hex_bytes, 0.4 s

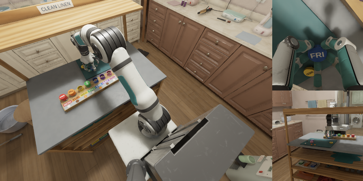R -363 622 605, -3 100 3, -90 -1 -43, 36, tips 0 -26 146, 24 -8 146, 15 21 146, -16 22 146, -26 -8 146. Base. Camera 676, 0 85 52, 100 0 0

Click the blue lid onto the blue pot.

C20871681802820582DD1800800800800800800800800800800800800800800800800800800
